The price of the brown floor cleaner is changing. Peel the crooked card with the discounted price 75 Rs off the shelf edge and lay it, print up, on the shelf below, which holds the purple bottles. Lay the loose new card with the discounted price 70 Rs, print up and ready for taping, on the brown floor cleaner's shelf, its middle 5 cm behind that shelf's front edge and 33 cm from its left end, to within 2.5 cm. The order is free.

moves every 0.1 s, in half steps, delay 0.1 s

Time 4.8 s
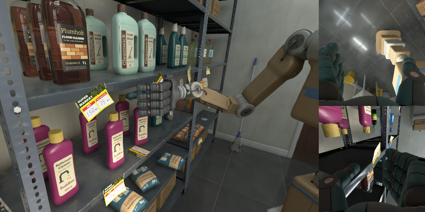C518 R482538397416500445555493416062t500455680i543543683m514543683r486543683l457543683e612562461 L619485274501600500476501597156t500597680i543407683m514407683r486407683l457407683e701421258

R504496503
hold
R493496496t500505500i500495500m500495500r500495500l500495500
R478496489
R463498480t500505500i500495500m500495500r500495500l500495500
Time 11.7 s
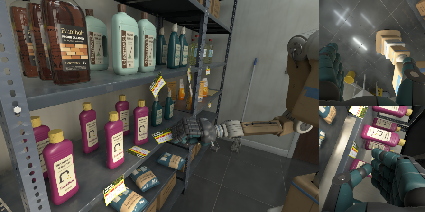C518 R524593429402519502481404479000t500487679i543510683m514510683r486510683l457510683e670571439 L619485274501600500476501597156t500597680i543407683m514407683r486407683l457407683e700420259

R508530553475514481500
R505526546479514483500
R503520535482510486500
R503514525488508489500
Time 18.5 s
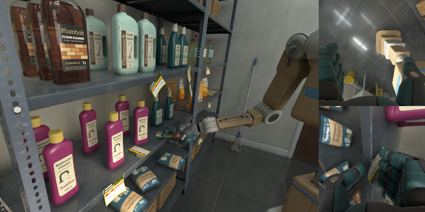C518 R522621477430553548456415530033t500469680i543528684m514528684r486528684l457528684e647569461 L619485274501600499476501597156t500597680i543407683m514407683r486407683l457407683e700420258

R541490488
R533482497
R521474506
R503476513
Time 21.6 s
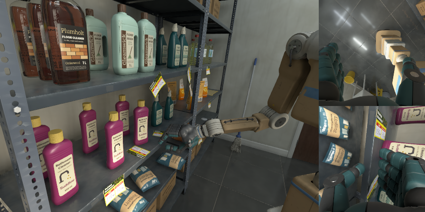C518 R513616449415548522454412513033t500469680i543528684m514528684r486528684l457528684e649572451 L619485274501600500476501597156t500597680i543407683m514407683r486407683l457407683e700420259

R452498425499466504500
R450498435499466504500
R454500454499468504500
R460500475499474504500
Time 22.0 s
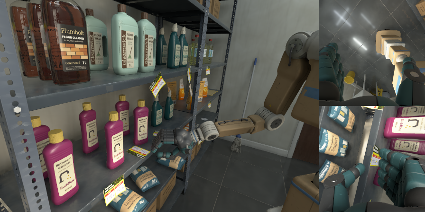C518 R502616432411545501455411501033t500469680i543528684m514528684r486528684l457528684e641573449 L619485274500600500476501597156t500597680i543407683m514407683r486407683l457407683e700421258

R469498490499480504500
R478496498500486502500
R489498502500492500500
hold
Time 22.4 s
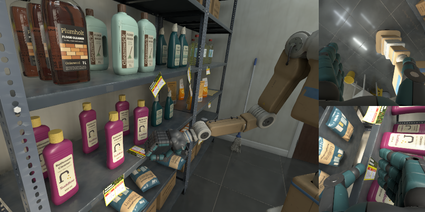C518 R494616428410542487458409494033t500469680i543528684m514528684r486528684l457528684e634571452 L619485274500600500476501597156t500597680i543407683m514407683r486407683l457407683e700421258

hold
R502496500
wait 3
R502496502
hold
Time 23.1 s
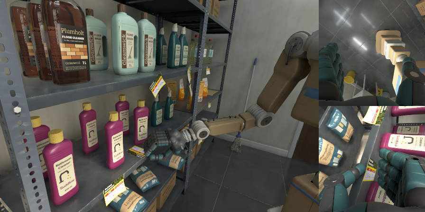C518 R494616428411543486458409493033t500469680i543528684m514528684r486528684l457528684e633571452 L619485274501600500476501597156t500597680i543407683m514407683r486407683l457407683e700421258

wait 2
R499498504
R497498505
R495496505
R495496505
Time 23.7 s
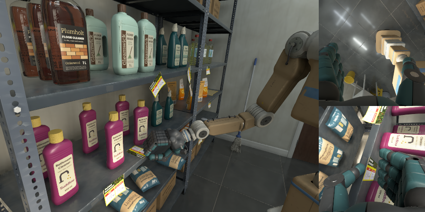C518 R493616428411543486458410493033t500469680i543528684m514528684r486528684l457528684e632571453 L619485274501600500476501597156t500597680i543407683m514407683r486407683l457407683e700421258

R494496507
R494496507
R495496505
R495496505
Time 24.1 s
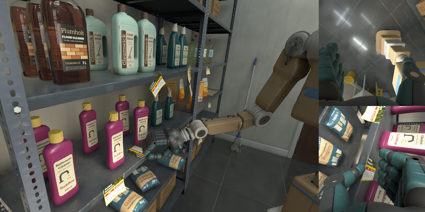C518 R492616429411543486458410493033t500469680i543528684m514528684r486528684l457528684e631570454 L619485274501600500476501597156t500597680i543407683m514407683r486407683l457407683e700421258

R493496505
R502496500
hold
hold
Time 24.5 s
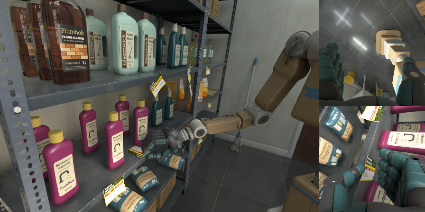C518 R491616430411543486458410493034t500469680i543528684m514528684r486528684l457528684e630570454 L619485274500600500476501597156t500597680i543407683m514407683r486407683l457407683e700421258

hold
hold
hold
hold
R500496502
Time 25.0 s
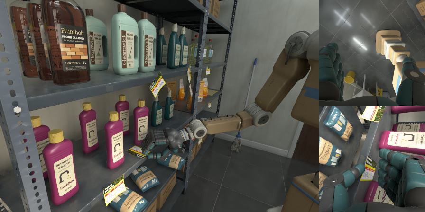C518 R491616430411543486458410493034t500469680i543528684m514528684r486528684l457528684e630570454 L619485274501600500476501597156t500597680i543407683m514407683r486407683l457407683e700421258

R500492502
R500486502
R500484502
R502484502
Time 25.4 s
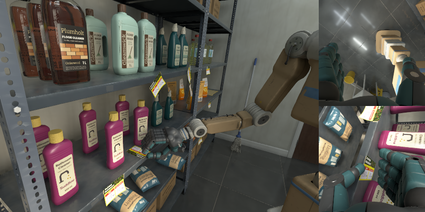C518 R491614430411543486458410493034t500468680i543528684m514528684r486528684l457528684e630570454 L619485274501600500476501597156t500597680i543407683m514407683r486407683l457407683e700421258

R502482500t500501501
R502484500
R504488499t500502500
R507494497500500498500t500501500
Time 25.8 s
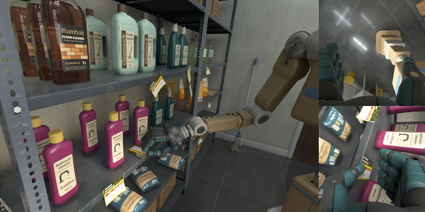C518 R491611430411543486458410493034t500469681i543528684m514528684r486528684l457528684e631570455 L619485274501600500476501597156t500597680i543407683m514407683r486407683l457407683e700421258

R509496496499500494500
R509496494500500488500
R507496493504500482500
R502496490505500476500
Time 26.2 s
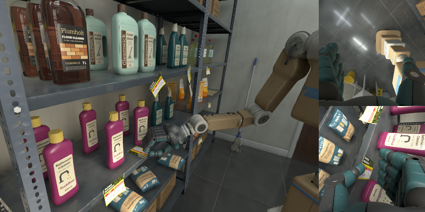C518 R493611428414549486452413493033t500469681i543528684m514528684r486528684l457528684e631570455 L619485274501600499476501597156t500597680i543407683m514407683r486407683l457407683e700421258

R500496490504500470500
R498496491505500466500
R495496495505500466500
R496496499502500478500
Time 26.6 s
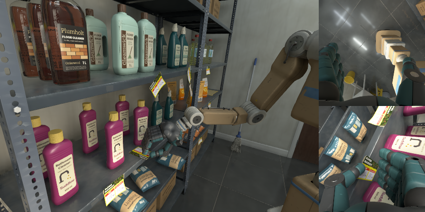C518 R492611426427567489434426489033t500469681i543528684m514528684r486528684l457528684e623568454 L619485274501600499476501597156t500597680i543407683m514407683r486407683l457407683e700421258

hold
hold
hold
R502496500
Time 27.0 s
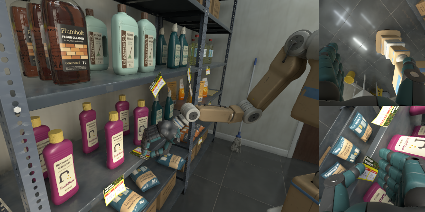C518 R492611426431572489429431489033t500469681i543528684m514528684r486528684l457528684e618567454 L619485274501600499476501597156t500597680i543407683m514407683r486407683l457407683e701421258

hold
R500498500500500498500
R494498499503500484500
R488500500506500471500
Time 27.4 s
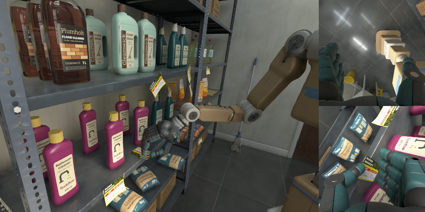C518 R492612426433574489427432489033t500469681i543528684m514528684r486528684l457528684e618567454 L619485274501600500476501597156t500597680i543407683m514407683r486407683l457407683e701421258

R484500499505500464500
R488504500505500464500
R490504498504500470500
R494506499503500476500
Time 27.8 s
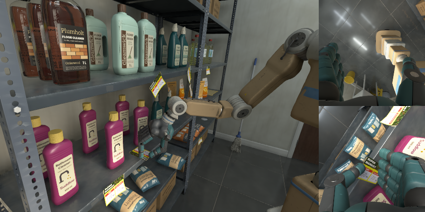C518 R489613425454588493413453486033t500469681i543528684m514528684r486528684l457528684e602561451 L619485274501600499476501597156t500597680i543407683m514407683r486407683l457407683e701421258

R498508502503500484500
R502508502502500492500
R502508500
R502506500500500500500
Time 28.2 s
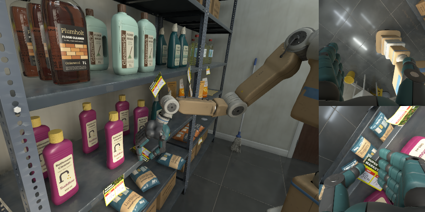C518 R488616426463593494408463485033t500469681i543528684m514528684r486528684l457528684e594557448 L619485274500600499476501597156t500597680i543407683m514407683r486407683l457407683e701421258

R504506499
R509510498
R509512498
R509512498t500499500
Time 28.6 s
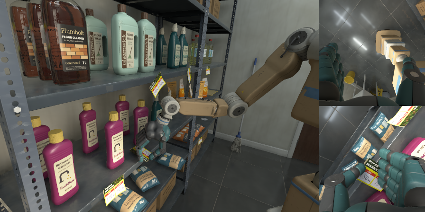C518 R489617425463593494408463485033t500470681i543528684m514528684r486528684l457528684e594557447 L619485274500600500476501597156t500597680i543407683m514407683r486407683l457407683e701421258

R509510498
R511506498500500502500
R513500499498502510500
R516500499496506520500
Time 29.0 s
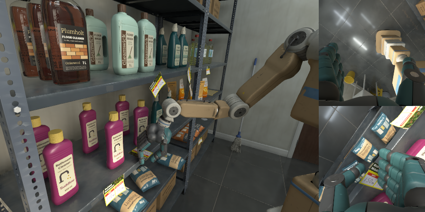C518 R490619424462592494409462486033t500469681i543528684m514528684r486528684l457528684e596558447 L619485274501600499476501597156t500597680i543407683m514407683r486407683l457407683e701421258

R518502500496506528500
R514502501495506534500
R510506502495506536500
R507508506497506536500
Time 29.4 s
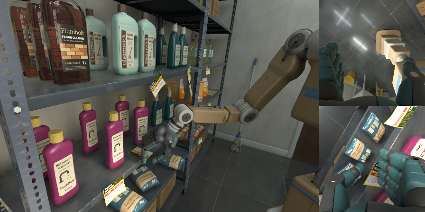C518 R493620424443582494419443491033t500469681i543528684m514528684r486528684l457528684e610565448 L619485274501600500476501597156t500597680i543407683m514407683r486407683l457407683e701421258

R507506506497506536500
R505504507496506538500
R505504507498506538500
R505502507499506536500
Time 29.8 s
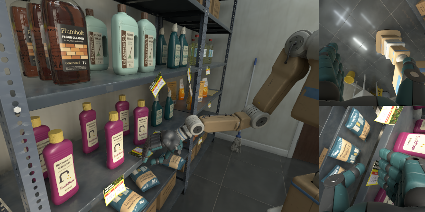C518 R493621425423563495437422496033t500469681i543528684m514528684r486528684l457528684e624570447 L619485274501600500476501597156t500597680i543407683m514407683r486407683l457407683e701421258

R505500507499506535500
R503498507500506531500
R502498502498502518500
R502498500499500506500
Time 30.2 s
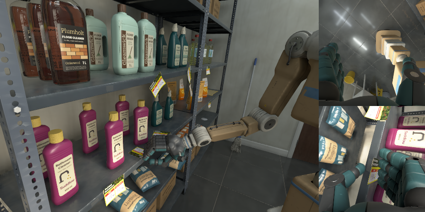C518 R493621426410543498457410499033t500469681i543528684m514528684r486528684l457528684e632573444 L619485274501600500476501597156t500597680i543407683m514407683r486407683l457407683e700421258

hold
hold
R496494509t500503500i500497500m500497500r500497500l500497500
R493492515t500506500i500494500m500494500r500494500l500494500
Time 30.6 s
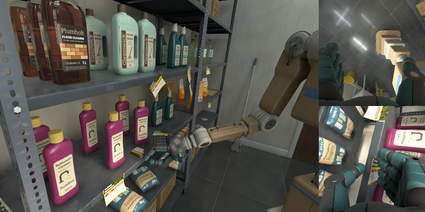C518 R493621426409542498458409499033t500469681i543528684m514528684r486528684l457528684e632573444 L619485274501600500476501597156t500597680i543407683m514407683r486407683l457407683e700421258

R496490511
R499490506t500505500i500494500m500494500r500494500l500494500
R502490502t500505500i500494500m500494500r500494500l500494500
R502494502t500505500i500494500m500494500r500494500l500494500
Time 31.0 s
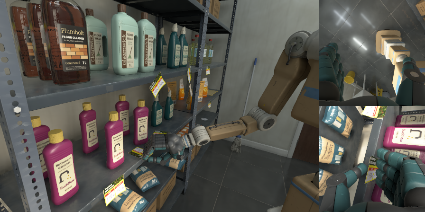C518 R492620428409542498458409499021t500474681i543521684m514521684r486521684l457521684e631572445 L619485274501600500476501597156t500597680i543407683m514407683r486407683l457407683e700421258

Rt500505500i500494500m500494500r500494500l500494500
Rt500505500i500494500m500494500r500494500l500494500
Rt500505500i500494500m500494500r500494500l500494500
Rt500505500i500494500m500494500r500494500l500494500
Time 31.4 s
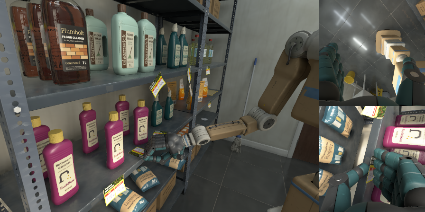C518 R492620428409542498458409499009t500479681i543514684m514514684r486514684l457514684e632572446 L619485274501600500476501597156t500597680i543407683m514407683r486407683l457407683e700421258

Rt500505500i500494500m500494500r500494500l500494500
Rt500505500
Rt500502499i500499499m500499499r500499499l500499499
Rt500506497i500498498m500498498r500498498l500498498
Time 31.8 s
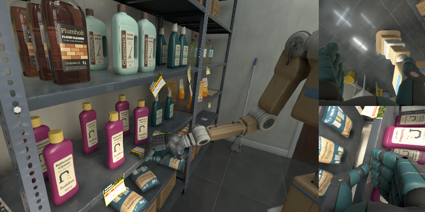C518 R492620428409542498458409499001t500483681i543509684m514509684r486509684l457509684e631572446 L619485274501600500476501597156t500597680i543407683m514407683r486407683l457407683e700421258

Rt500510496i500496498m500497498r500497498l500497498
Rt500510495m500496498r500496498l500496498
R504496501t500510496m500496498r500496498l500496498
R515484497500498502500m500495498r500495498l500495498
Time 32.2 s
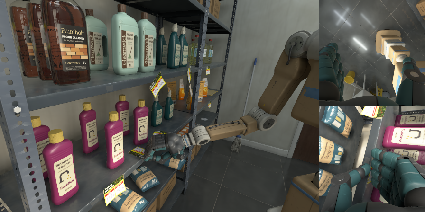C518 R492619428409542498458409499000t500485680i543509683m514509683r486509683l457509683e632572446 L619485274501600500476501597156t500597680i543407683m514407683r486407683l457407683e700421258

R526472491501494506500
R537460487500490510500
R547452481498488510500
R555442471499490506500
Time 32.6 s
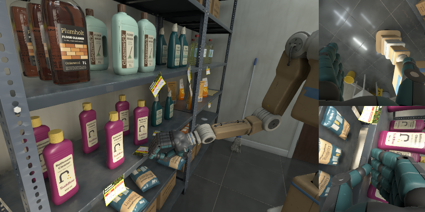C518 R498613426408537493463407497000t500486679i543508683m514508683r486508683l457508683e638573446 L619485274501600500476501597156t500597680i543407683m514407683r486407683l457407683e700421258

R559434461499490504500
R552426454499490504500
R539420449499490504500
R511414445500492502500
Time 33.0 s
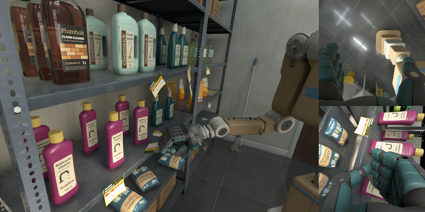C518 R510599416407535487466406495000t500487679i543508683m514508683r486508683l457508683e652574444 L619485274501600499476501597156t500597680i543407683m514407683r486407683l457407683e700420258

R489412445500492500500
R472410445
R468412446498494500500
R468412448498494502500
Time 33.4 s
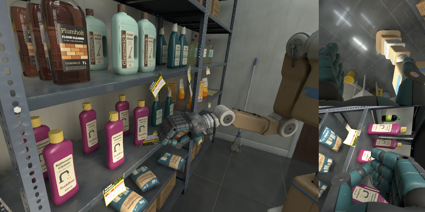C518 R507580404408535483466406493000t500487679i543508683m514508683r486508683l457508683e649575435 L619485273501600500476501597156t500597680i543407683m514407683r486407683l457407683e700420259

R470412449500494502500
R472410449500494500500
R471408451
R474406458498498502500
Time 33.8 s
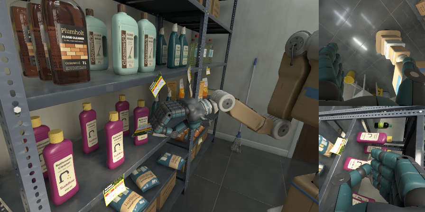C518 R501561392409535479466406492000t500487679i543508683m514508683r486508683l457508683e635574427 L619485274500600500476501597156t500597680i543407683m514407683r486407683l457407683e700421258

R477402463
R483400472
R488396479500502500500
R491394486500504500500
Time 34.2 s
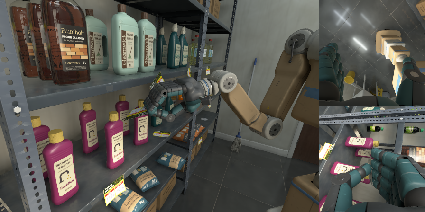C518 R496541384409534478467406492000t500487679i543508683m514508683r486508683l457508683e620570420 L619485273501600500476501597156t500597680i543407683m514407683r486407683l457407683e701421258

R494390491500506502500
R495392497500508502500
R489398504500508502500
R466424526499508504500
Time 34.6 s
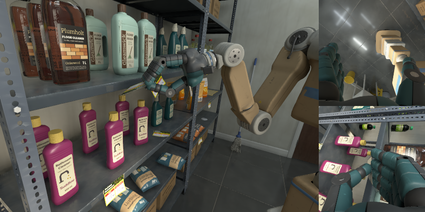C518 R494518382408534482467406494000t500487679i543508683m514508683r486508683l457508683e603562415 L619485273500600500476501597156t500597680i543407683m514407683r486407683l457407683e701421258

R443458547498508508500t500506498
R433490560498506510500
R437506558498504510500
R451510547498502508500
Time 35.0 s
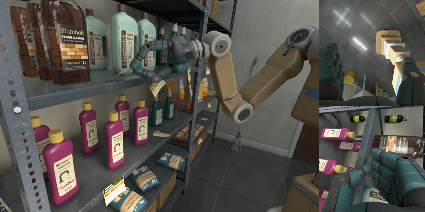C518 R481510391405529487471404496000t500486679i543508683m514508683r486508683l457508683e589555427 L619485274500600500476501597156t500597680i543407683m514407683r486407683l457407683e701421258

R469508532501500506500
R485504515501500504500
R497500505
hold
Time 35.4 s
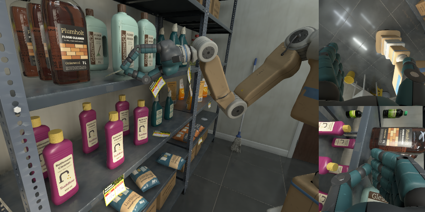C518 R475512397404526488474403496000t500486679i543508683m514508683r486508683l457508683e587553436 L619485274500600500476500597156t500597680i543407683m514407683r486407683l457407683e701421258

hold
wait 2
R501498504
R503498505
R503498505
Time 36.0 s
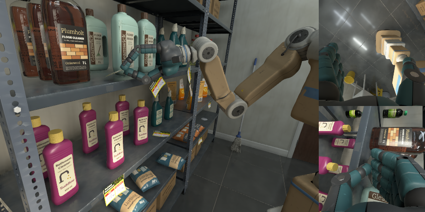C518 R475512397404526488474403496000t500486679i543508683m514508683r486508683l457508683e587554436 L619485274501600500476501597156t500597680i543407683m514407683r486407683l457407683e701421258

hold
hold
R502510502498500498500
R502520502499500494500
